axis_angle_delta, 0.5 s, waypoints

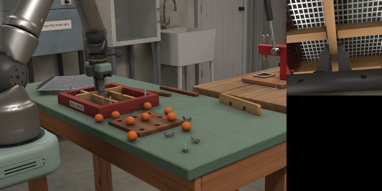R 456 246 26, 0 0 -100, -1 -100 0, 11. Base. Camera -275 -988 369, 58 78 -24, 79 -61 -5

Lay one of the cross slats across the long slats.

position: 0.0 0.0 -0.5; gripper: 0.0
base: 0.0 0.0 0.0
